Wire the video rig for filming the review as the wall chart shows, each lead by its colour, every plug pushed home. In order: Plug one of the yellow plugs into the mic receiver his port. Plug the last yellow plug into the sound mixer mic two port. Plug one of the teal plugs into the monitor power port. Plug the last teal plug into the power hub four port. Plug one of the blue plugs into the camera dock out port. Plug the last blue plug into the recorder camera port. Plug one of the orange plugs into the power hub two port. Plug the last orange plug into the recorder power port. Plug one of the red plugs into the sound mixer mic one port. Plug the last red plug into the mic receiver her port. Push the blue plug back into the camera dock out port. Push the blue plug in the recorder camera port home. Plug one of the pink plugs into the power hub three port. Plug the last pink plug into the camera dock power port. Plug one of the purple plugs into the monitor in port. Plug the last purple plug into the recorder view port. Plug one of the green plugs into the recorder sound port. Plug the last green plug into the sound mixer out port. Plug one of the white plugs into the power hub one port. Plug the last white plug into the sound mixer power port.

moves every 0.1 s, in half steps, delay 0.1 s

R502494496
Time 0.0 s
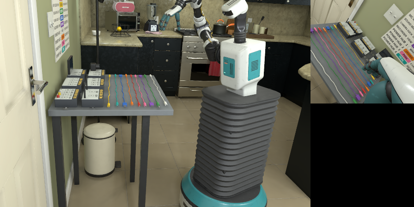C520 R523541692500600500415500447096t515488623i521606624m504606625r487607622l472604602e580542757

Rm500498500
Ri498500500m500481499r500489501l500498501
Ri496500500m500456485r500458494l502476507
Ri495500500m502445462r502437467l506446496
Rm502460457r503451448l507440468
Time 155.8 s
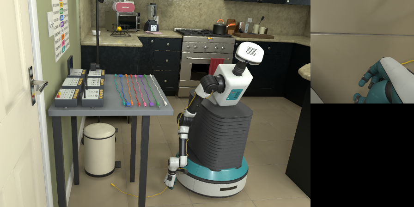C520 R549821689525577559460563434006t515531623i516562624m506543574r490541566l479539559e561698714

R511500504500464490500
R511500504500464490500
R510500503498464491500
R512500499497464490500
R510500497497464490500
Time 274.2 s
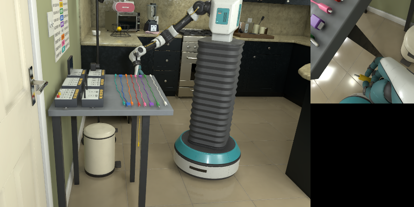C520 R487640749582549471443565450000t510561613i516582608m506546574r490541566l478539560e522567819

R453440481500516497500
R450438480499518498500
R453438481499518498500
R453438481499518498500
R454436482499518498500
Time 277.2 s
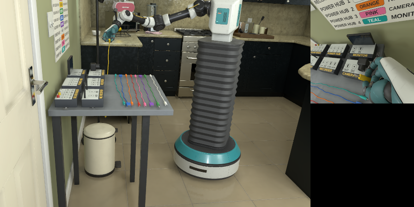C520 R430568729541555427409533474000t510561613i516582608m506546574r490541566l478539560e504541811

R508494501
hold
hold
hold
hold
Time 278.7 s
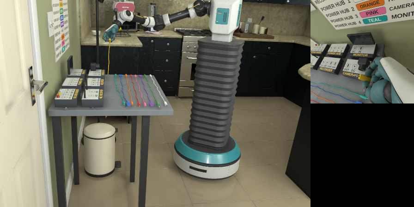C520 R430568729541555427409533474000t510561613i516582608m506546574r490541566l478539560e504541812

hold
hold
hold
hold
hold
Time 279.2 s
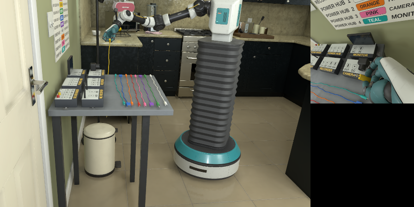C520 R430568729541555427409533474000t510561613i516582608m506546574r490541566l478539560e504541812

hold
hold
hold
hold
hold
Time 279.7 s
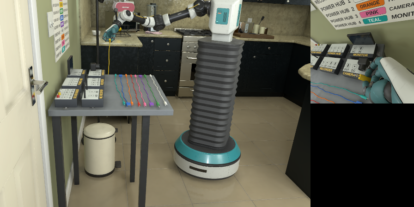C520 R430568729541555427409533474000t510561613i516582608m506546574r490541566l478539560e504541812

hold
hold
hold
hold
hold
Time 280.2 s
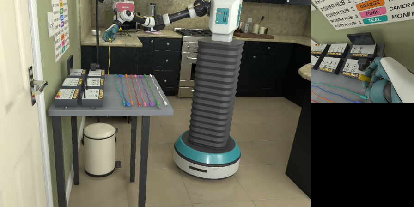C520 R430568729541555427409533474000t510561613i516582608m506546574r490541566l478539560e504541812

hold
B501500500
B504502500
B508505500
B513508500
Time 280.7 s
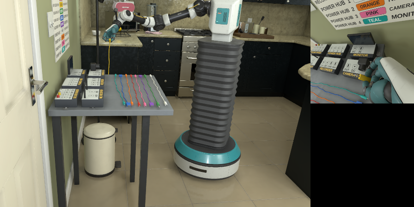C520 R430568729541555427409533474000t510561613i516582608m506546574r490541566l478539560e504541812

B518511500
R505496494502500499500 B522514500
B527516500
B531519500
B534521500
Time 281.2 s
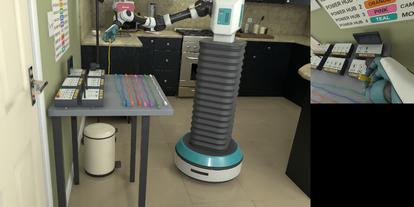C520 R432567718541555427409534474000t510561613i516582608m506546574r490541566l478539560e506541800

R503498500 B538523500
B541524499
B544526499
B547529500
B549530500
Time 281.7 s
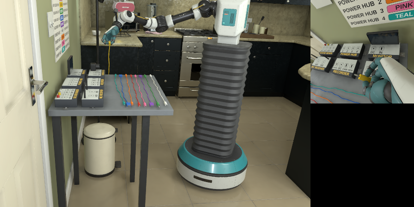C520 R435568695541555427409534474000t510561613i516582608m506546574r490541566l478539560e510541777

B551531500
B552531499
B553532499
B555533499
B556533500
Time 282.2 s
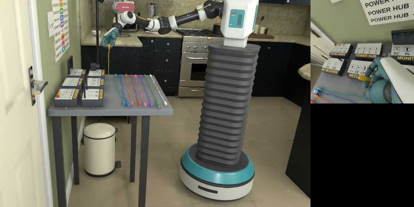C520 R439568664541555427409534475000t510561613i516582608m506546574r490541566l478539560e514541746

B555533500
B555533500
B553532500
B553532499
R504496502 B551531499
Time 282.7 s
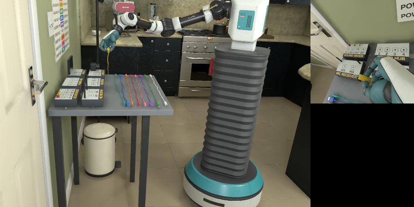C520 R444568631541555427409534475000t510561613i516582608m506546574r490541566l478539560e519541713

B549529499
B547528500
B543526500
B541525500
B537523499
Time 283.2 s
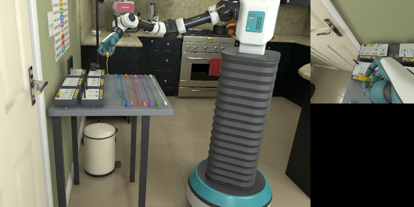C520 R448568602541555427409534475000t510561613i516582608m506546574r490541566l478539560e523541684

B534521499
B530518500
B526515500
B522513500
B518511500
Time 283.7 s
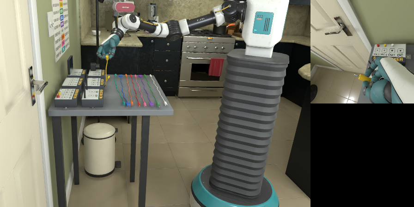C520 R451568583541555427409534475000t510561613i516582608m506546574r490541566l478539560e525541665

B513508500
B508505500
hold
hold
hold
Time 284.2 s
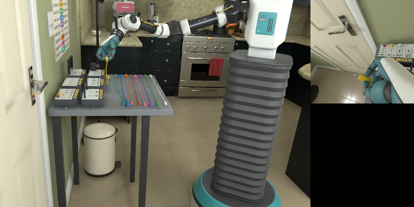C520 R452568576541555427409534475000t510561613i516582608m506546574r490541566l478539560e526541658

hold
hold
R512514493508500504500
R516534491515502506500
R520556487522502509500
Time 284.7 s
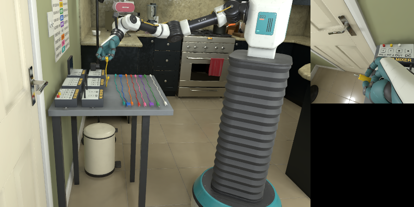C520 R452569576540556428409533475000t510561613i516582608m506546574r490541566l478539560e527541658

R520562487524502509500
R524568485527502512500
R522568483527504512500
R524570482528504511500
R522570483528502511500
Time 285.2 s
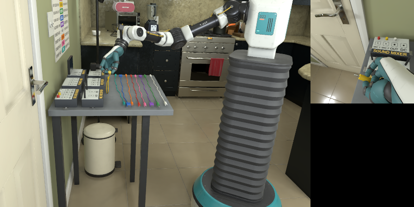C520 R456586573533573440406530484000t510561613i516582608m506546574r490541566l478539560e531551652

R522568483527502512500
R520566487526502511500
R519558488524502509500
R514552489522502509500
R513542490519502508500
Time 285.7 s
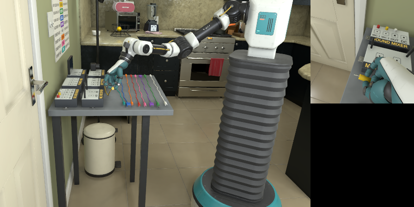C520 R460604570526587458403525492000t510561613i516582608m506546574r490541566l478539560e538561640

R510538493515500506500
R508532494515500506500
R506528495514500505500
R506526495514500505500
R505526496512500506500
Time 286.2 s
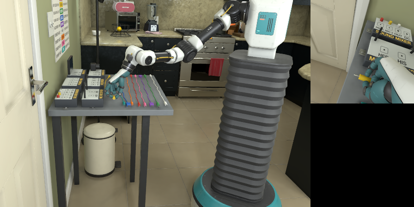C520 R461614568521593470402520495000t510561613i516582608m506546574r490541566l478539560e543563631

R506526495511502504500
R505522496508502504500
R504516499
R504512502504500502500
R504508502501500502500
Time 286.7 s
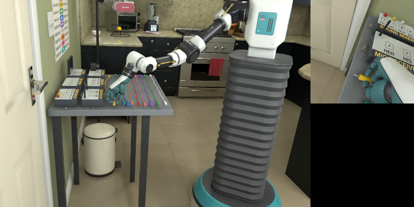C520 R462621567518596478402518498000t510561613i516582608m506546574r490541566l478539560e545563624

R504506499
R503502500
R503498500
hold
hold
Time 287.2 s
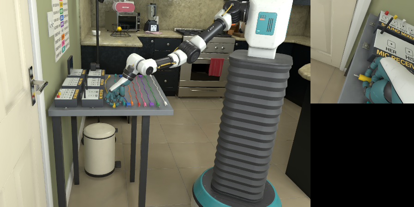C520 R462623567517596479402517498000t510561613i516582608m506546574r490541566l478539560e546563623

hold
hold
R502498503
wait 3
R502500503
R502502503
hold
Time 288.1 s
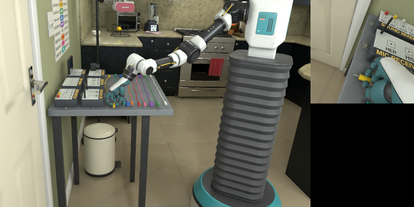C520 R461623567517596478401517498000t510561613i516582608m506546574r490541566l478539560e546563623

hold
Rt498500501i500499500m500500501
Rt495487506i500499500
R504502502i500499500
Rt494487506i500499500
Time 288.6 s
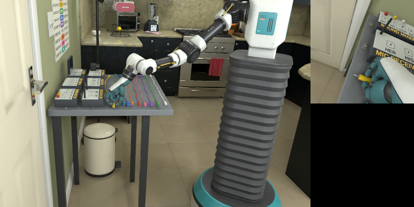C520 R461623567517596478401517498000t510558615i516582608m506546574r490541566l478539560e545562623

Rt494487506i500501500
Rt494486505m500500499
Rt495486505
Rt495486505
Rt496486505
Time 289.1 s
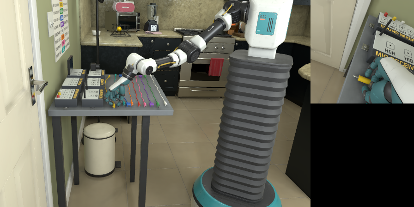C520 R461622567516596478401516498000t506550618i516582608m506546574r490541566l478539560e545562622

Rt496485505
hold
Rt497485504
Rt497485504
R508508501t497485504
R507504502
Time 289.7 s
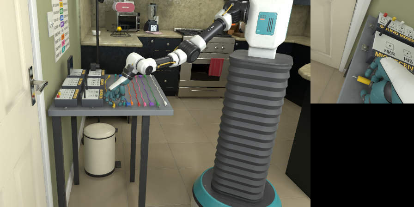C520 R461622567516596478401516498007t504543620i516582608m506546574r490541566l478539560e545562622

R507494502t498491503
R507480502
R506458501
R508436501t500499500
R512428503
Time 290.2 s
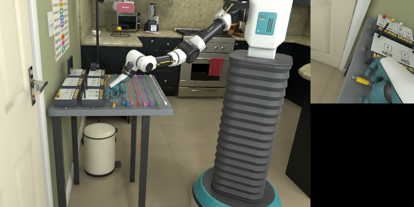C520 R461617567517596479402517498017t502533623i516582608m506546574r490541566l478539560e545563624

R516432505
R515444504
R512458503
R508472501
hold
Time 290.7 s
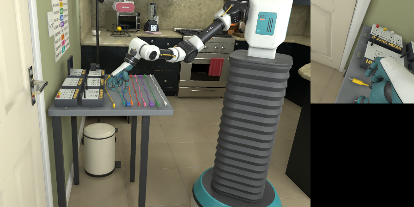C520 R464604568517596479401517498017t502532623i516582608m506546574r490541566l478539560e543564630

hold
hold
Rt501499500i500501502
Rt502490502i499505510
Rt506474503i499514515m500499500
Rt505464500i499518512m500498501
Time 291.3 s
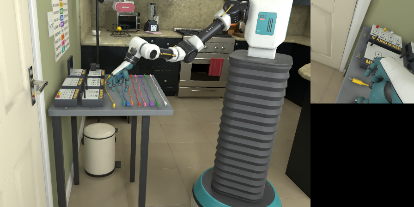C520 R464604568517596479402517498025t504526624i515587615m506546574r490541566l478539560e543564630

Rt506467497i500512506
Rt508479497
Ri501503500
hold
Rt501500500
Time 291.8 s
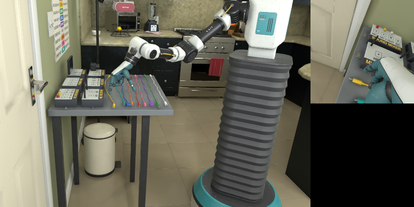C520 R464604568517596479402517498072t515487623i515605624m506544575r490541566l478539560e543564630

R504488502t500509501i500489501
R503472500t500513501
R501454502t500515501i500486501
R501440502t500513500i500487500
R504438502t500513500i500487500
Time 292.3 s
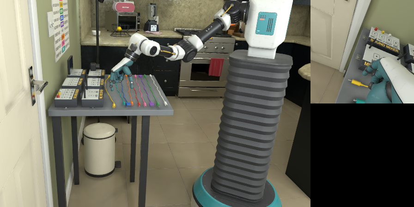C520 R464598568517596478402517498050t515502624i515590626m506544575r490541566l478539560e542563630

R504448502t500513500i500489500
R503462500t500512500i500488500
R501478502t500510500i500488500
Rt500509500i500488500
Rt500509500i500495500
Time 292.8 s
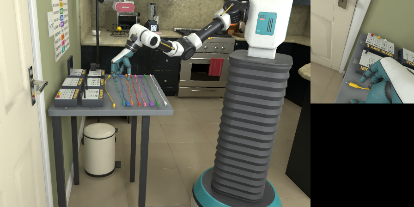C520 R464589568517596478402517498022t515520624i516570626m506544575r490541566l478539560e540560630

Rt500502500
Rt500503499i500493498m500500499l500500499
Rt500501500i500497500l501500500 B502500498
Rt500506499i500494499m500500498r500500499l501501499 B507501493
Rt500502501i499502501m500500501r500499501l501500500 B514501485
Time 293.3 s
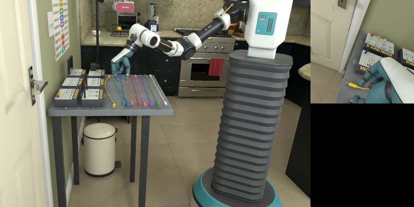C520 R464589568517596478402517498012t515527624i516563625m506544574r490541566l479539559e540560630

Rt500504499i500497499m500499500r500499500 B521501477
Rt500500501i500503500m500500501r500500501l500500501 B528501469
Ri500502500 B534501463
B539501457
B542501453
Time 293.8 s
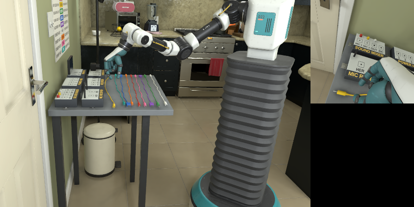C520 R451589576515596476402517510010t515529625i516564625m506544574r490540566l479539560e534560628

B546501449
B548501447
B550501444
B550501444
B550501445
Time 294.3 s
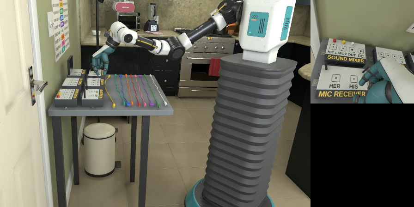C520 R434589590510596474405517527010t515529625i516564625m506544574r490540566l479539560e526560628

B548501447
B545501450
B541501454
B536501459
B531501466
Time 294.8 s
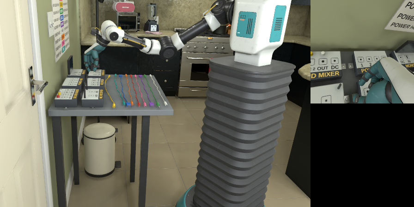C520 R419589608506596473412517543010t515529625i516564625m506544574r490540566l479539560e517560628

B524501473
B518501480
B510501488
hold
hold
